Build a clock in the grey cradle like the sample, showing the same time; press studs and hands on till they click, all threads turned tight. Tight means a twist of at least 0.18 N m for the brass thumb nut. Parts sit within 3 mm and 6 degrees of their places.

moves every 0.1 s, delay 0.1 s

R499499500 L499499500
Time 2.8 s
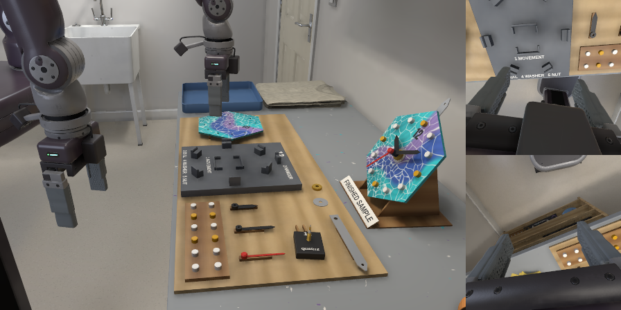C526 R437591383499600500516500599094e416466383 L490581472499600500485500401094e443472474

B503503503
B510509509
B520519518
B530528527
B538536535
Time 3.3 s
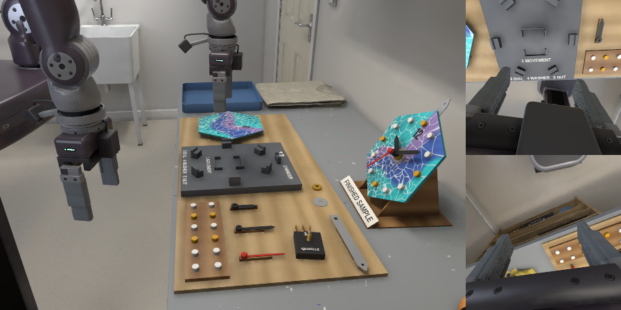C526 R446590391500600500511500599094e427466391 L495580483499600500489500401094e449472483

B543541540
B546544543
B546544543
B544542541
B540538537
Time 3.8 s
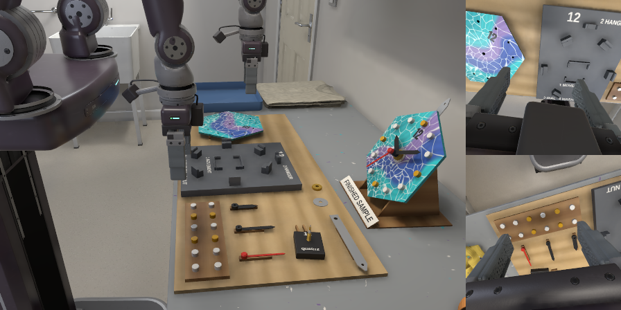C526 R478591425499600500496500600094e457466420 L513581522499600500504500400094e466472514

B533532531
B524524523
B514514513
hold
hold
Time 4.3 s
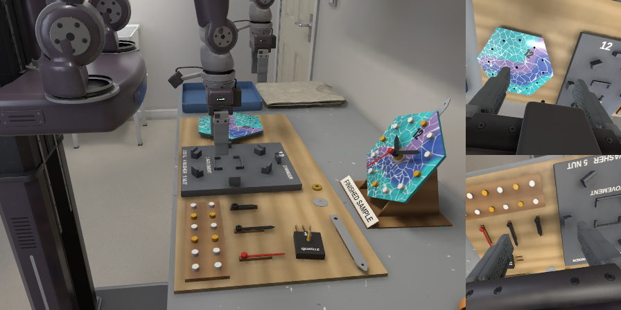C526 R490591442499600499489501599094e470466436 L518581542499600499511499401094e471472530

hold
hold
hold
R501500502
hold
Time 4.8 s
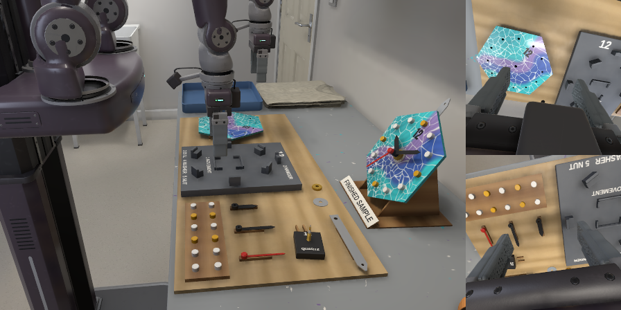C526 R490591442499600500489500599094e470466436 L518581541499600500511500401094e472472530

hold
hold
R499503499e501504500 L499503499e501504500
R500510500e501511500 L500510500e501511500
R500518500e501519500 L500518500e501519500
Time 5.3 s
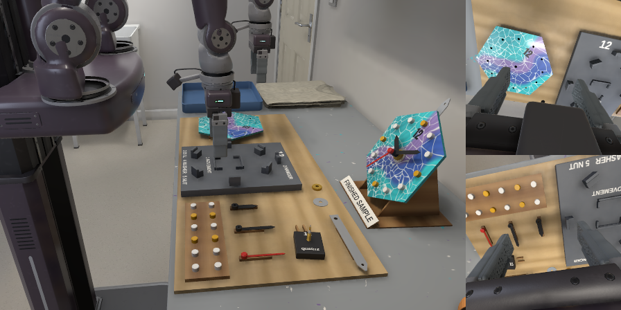C526 R490594441499600500489500599094e470468436 L518584541499600500511500401094e472474530

R499524500e503524501 L499524500e502524500
R499526500e504526501 L499526500e502525501
R499524500e502524501 L499524500e502524500
R499521499e500522500 L499520499e500522500
R499520499e499521500 L498520499e500522500
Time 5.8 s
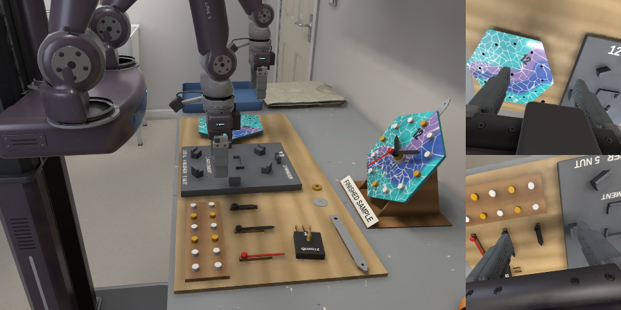C526 R490607441499600500489500599094e471481436 L518596541499600500511500401094e473486530

R499519499e498520499 L499519499e499521500
R499514500e495517499 L499514500e498519500
R499506500
L499500500
hold
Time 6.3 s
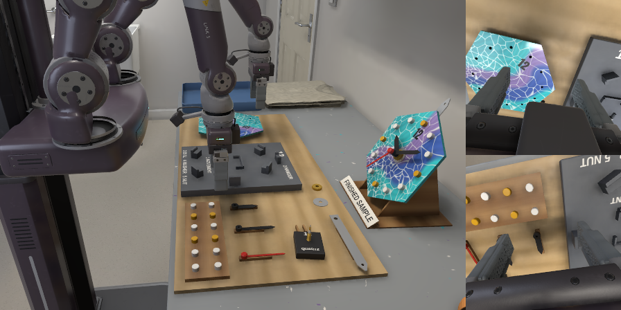C526 R490611441499600500489500599094e470487436 L518601541499600500511500401094e472493530

hold
hold
R506500494500494500484
R515501487500486500500
R529501476500475500500
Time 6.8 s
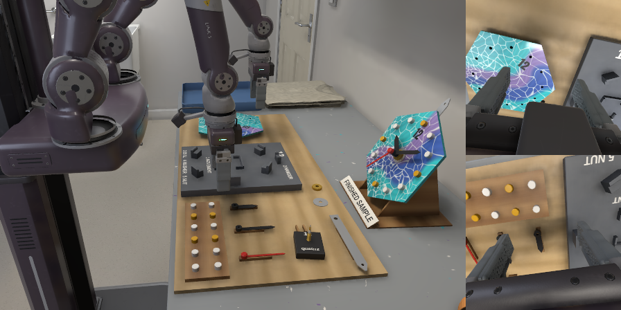C526 R493612439499600500480500598094e472488434 L518601541499600500511500401094e472493530

R540502467500465500500
R547502461500459499500
R549502459499457499500
R550502458499457498500
R550502459499457498500
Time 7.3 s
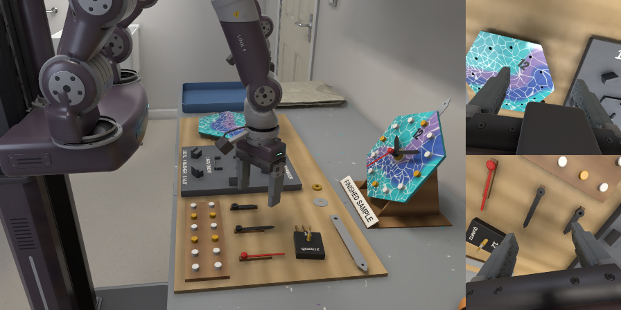C526 R517613420499600501421498561078e483495421 L518601541499600500511500401094e472493530

R548502461499458499500
R544503464499461499500
R532507474499472499500
R518510485499484498500
R507507493499493499500
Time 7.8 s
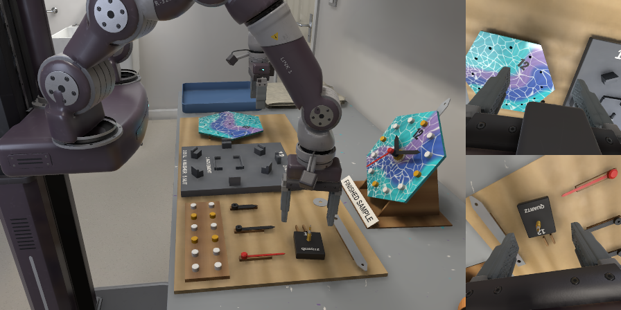C526 R536617405499600501400499509078e492505412 L518601541499600500511500401094e472493530

hold
hold
R499499501
hold
hold
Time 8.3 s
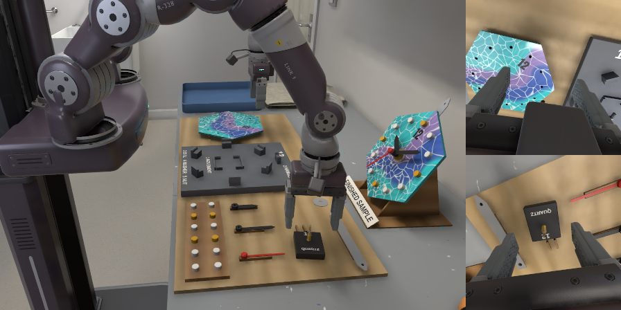C526 R536617404499600501400499507078e492506412 L518601541499600500511500401094e472493530

hold
R498498501
hold
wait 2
R499505500
R499510500
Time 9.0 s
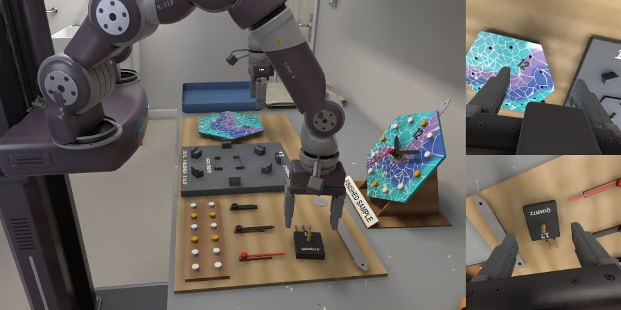C526 R536618405499600501400499507078e492506412 L518601541499600500511500401094e472493530

R499514499
R500515499
R499516499499500499500
R500516500
R499515500
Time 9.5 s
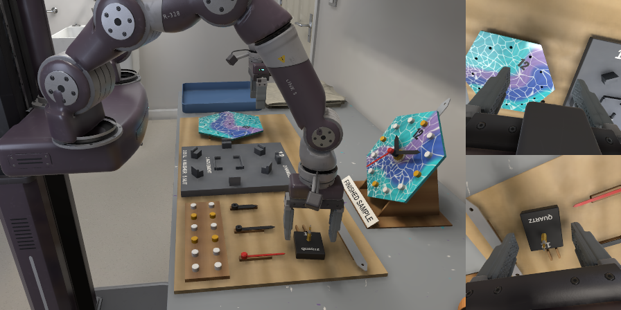C526 R536626404500600500400500507078e496512412 L518601541499600500511500401094e472493530

R499512500500499500500
R499506499
hold
R499499500
R499499501500500500460
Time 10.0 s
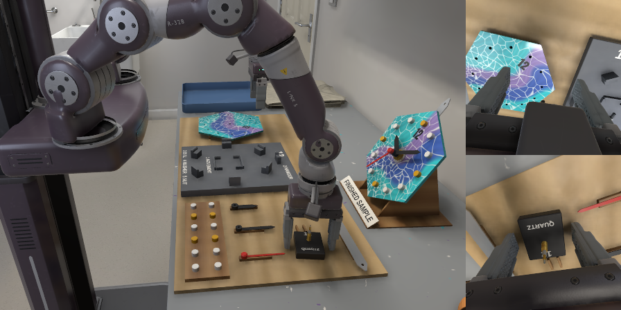C526 R536630404500600500400500506078e497515411 L518601541499600500511500401094e472493530

R499499501500500500460
R499499500500500500460
R499499500500500500490
R499499500500500500490
R499499500500500500490
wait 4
R499494500
R498488501
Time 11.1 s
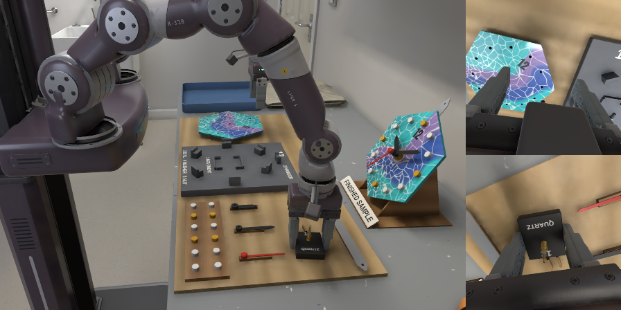C526 R536628404499600500400499506055e497514411 L518601541499600500511500401094e472493530

R495483508500504499500
R489482519500509499500
R481483536500518500500
R473485551500525501500
R469487559501529500500
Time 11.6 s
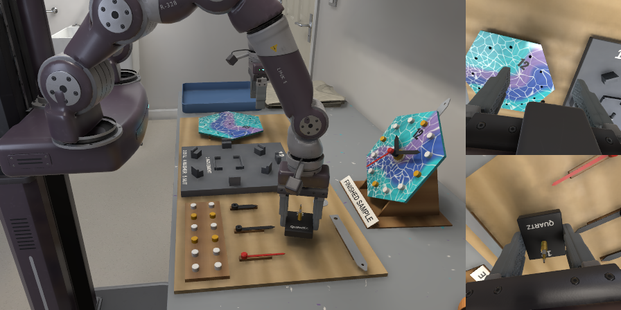C526 R529621417500600499404501529055e491505420 L518601541499600500511500401094e472493530

R467488560501530500500
R467488560502530500500
R467489560502530501500
R467492560502530501500
R467495560501530501500
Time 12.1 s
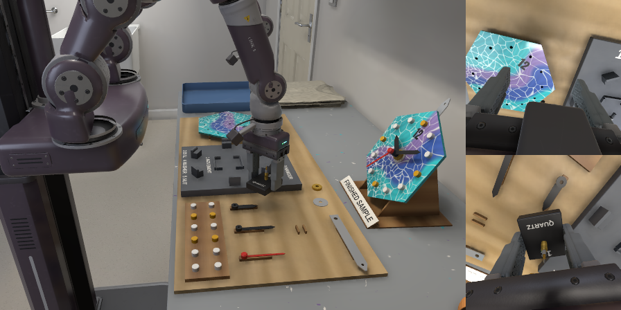C526 R512615451500600499437501578055e481496440 L518601541499600500511500401094e472493530

R467497561501530500500
R468498561502530500500
R468499559502529501500
R470500554502527501500
R479505539502520501500
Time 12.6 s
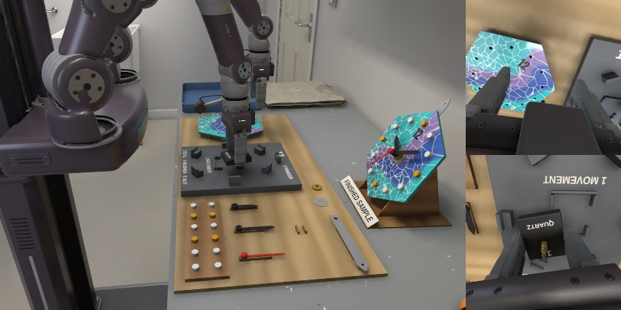C526 R498615478500600499479501598055e471496458 L518602541499600500511500401094e472493530

R487509523502512500500
R495510509501505500500
R498507502
hold
hold
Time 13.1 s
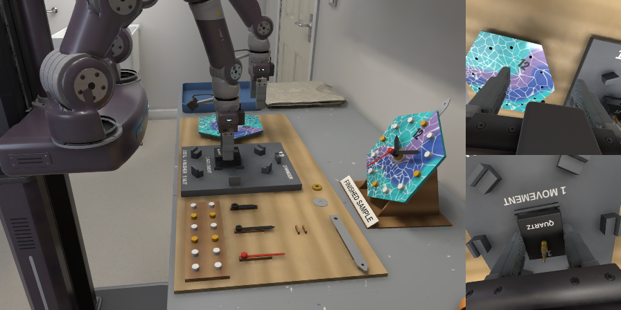C526 R495619484500600500489500599055e470499463 L518602541499600500511500401094e472493530

hold
hold
R500500499
R500500498
hold
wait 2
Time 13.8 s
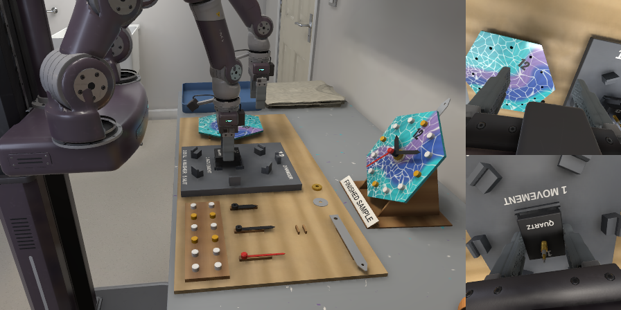C526 R495619484500600500489500599055e471499463 L518602541499600500511500401094e472493530

R500500498500500501500
R501502497
R501505497
R500507498
R500507499
R499506499
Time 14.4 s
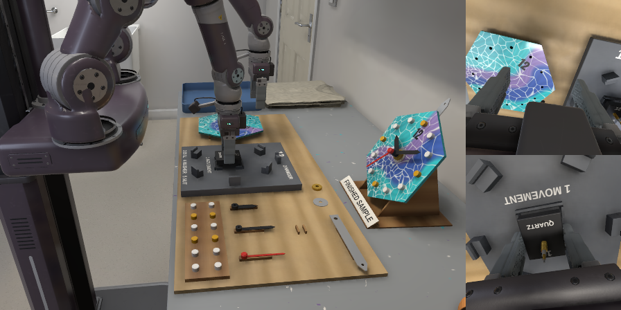C526 R495622483499600499489500599055e472502463 L518602541499600500511500401094e472493530

R499505499
R499504499
hold
hold
hold
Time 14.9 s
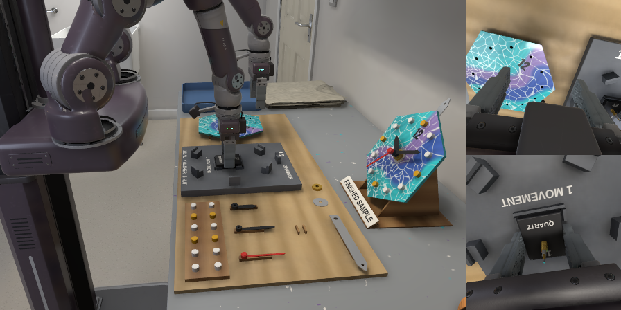C526 R495624483499600499489500599055e473503464 L518602541499600500511500401094e472493530

R499499500500500500511
hold
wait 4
R499494499
R499487499
R499478498
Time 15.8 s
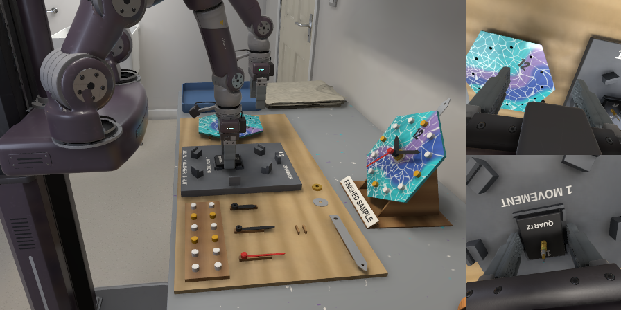C526 R495623483499600499489500599066e472501463 L518602541499600500511500401094e472493530

R501472496500502500476
R513472484500510500500
R526477469500519500500
R536489458500526500500
R541501453499530500500
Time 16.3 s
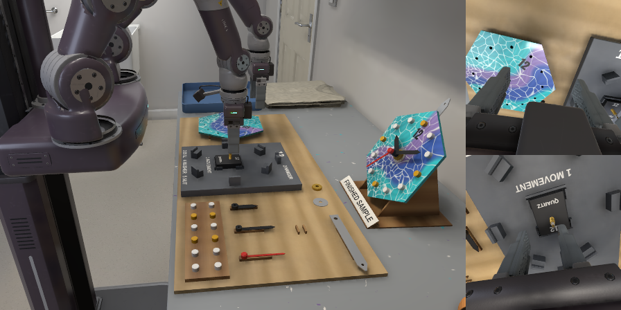C526 R502610475499600500508500600042e473494452 L518602541499600500511500401094e472493530

R543508451499532500500
R544509450499532499500
R543509450499532499500
R543510450499532499500
R543510450499532499500
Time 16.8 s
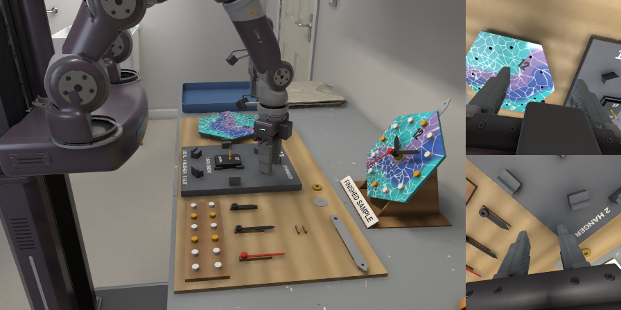C526 R525614451498600500560501580042e487501438 L518602541499600500511500401094e472493530

R543510450499532499500
R543510451499532499500
R543509451499531498500
R541510453499530498500
R537511457499528499500
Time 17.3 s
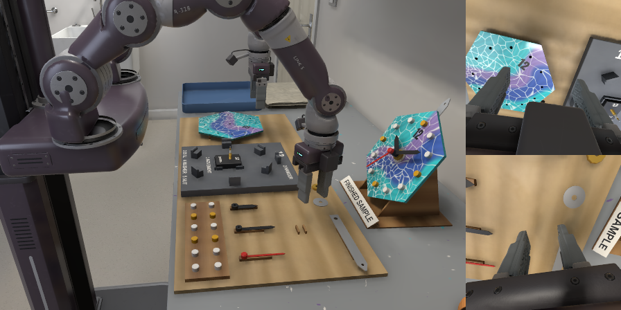C526 R549620423499600500595501531042e498515424 L518601541499600500511500401094e472493530

R526512469499520499500
R515513482499512499500
R506509493
R501503498
hold
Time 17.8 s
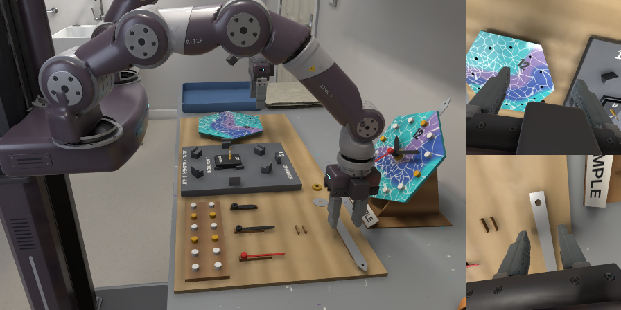C526 R557625415499600500599501511042e503524419 L518601541499600500511500401094e472493530

hold
hold
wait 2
R499499501
hold
hold
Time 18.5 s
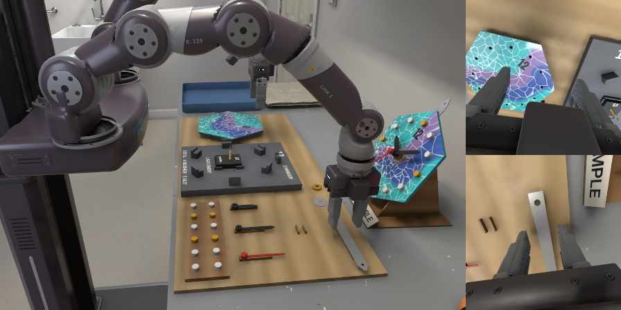C526 R557625415499600500599501511042e503524419 L518601541499600500511500401094e472493530

hold
R499504500
R499509500
R498512500501501499500
R499511500
hold
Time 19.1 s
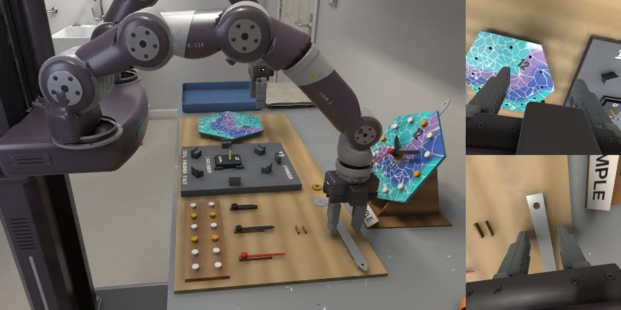C526 R557630415500600500599500510042e503527418 L518601541499600500511500401094e472493530

R499501500
hold
R499499500500500500460
R499499500500500500460
R499499500500500500476
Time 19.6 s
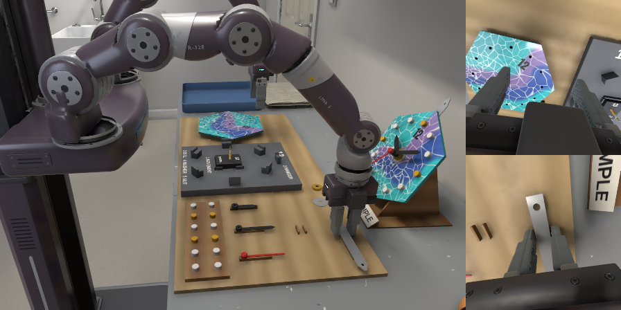C526 R557630415500600500599500510019e503527418 L518601541499600500511500401094e472493530

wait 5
R499494500
R498489501
R494484506500496500500
R488481515500490500500
R478481531500480500500
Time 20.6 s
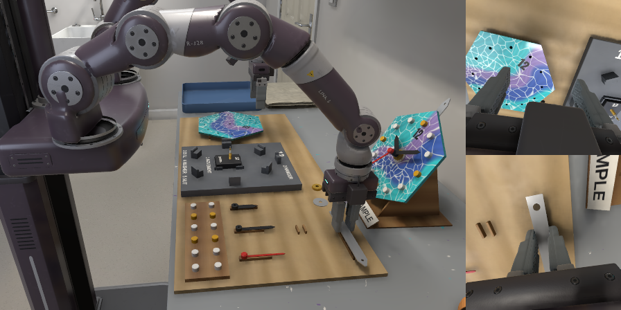C526 R555626416500600500599500514019e501521420 L518601541499600500511500401094e472493530

R468483545500472500500
R463485552500467501500
R461485553500466501500
R461485553500466501500
R461485552500466501500
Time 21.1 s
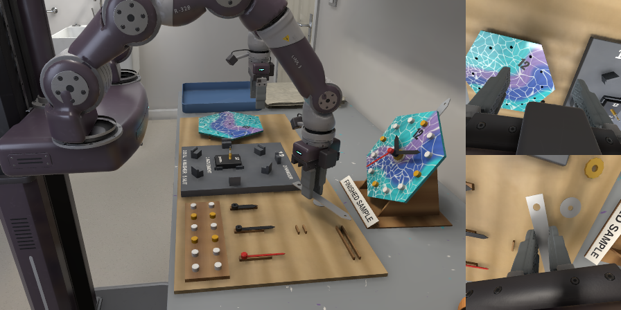C526 R539618440501600500579500562019e491506435 L518602541499600500511500401094e472493530

R462485552500466502500
R462486553500466502500
R462486553501466501500
R461487553501465501500
R462489551500467501500
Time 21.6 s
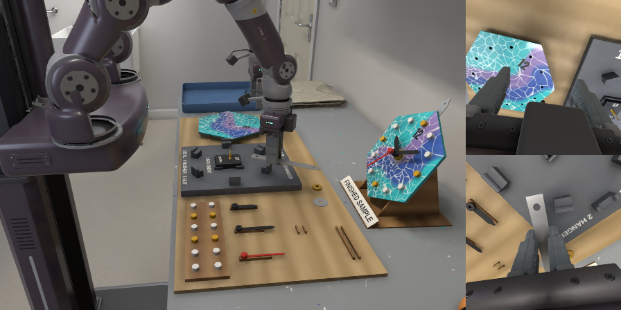C526 R520610467500600500529500596019e479498450 L518602541499600500511500401094e472493530

R466493546500470501500
R476500533501478501500
R486506519501487501500
R494508507
R498506502
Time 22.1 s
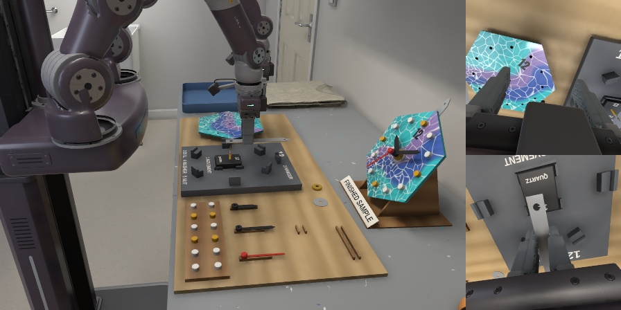C526 R508610485499600499490501600019e473498459 L518602541499600500511500401094e472493530

hold
R499500499
hold
hold
hold
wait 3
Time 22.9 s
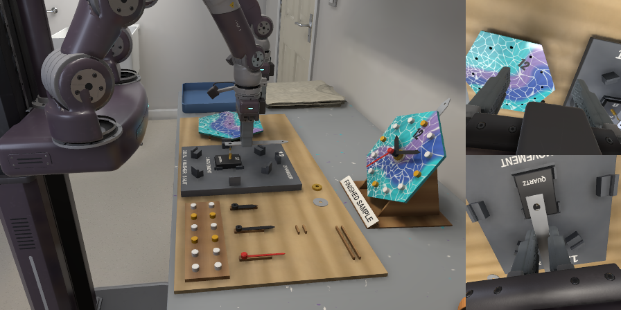C526 R508611485499600499490500600019e474499459 L518602541499600500511500401094e472493530

R499499498
hold
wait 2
R500501500
R500503500500499500500
R499507500
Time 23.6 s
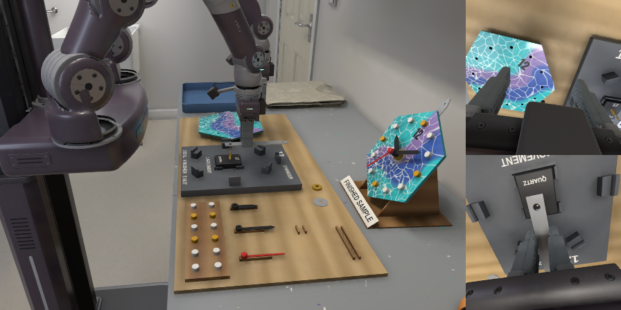C526 R508612485498600499490501599019e474499459 L518602541499600500511500401094e472493530

R499510500
R500513500
R500513499
R499510499
R499507499
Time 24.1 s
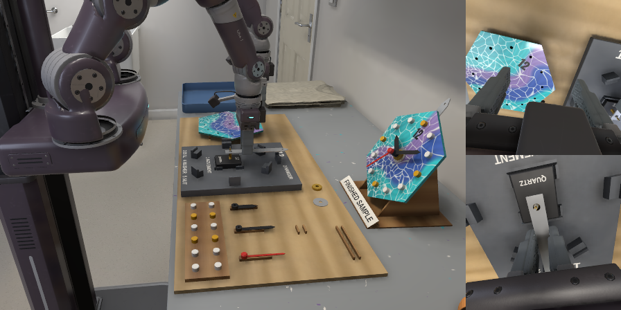C526 R508618485498600499489501599019e477503461 L518602541499600500511500401094e472493530

hold
R499500499
hold
hold
R499503499
R499506499501500500500
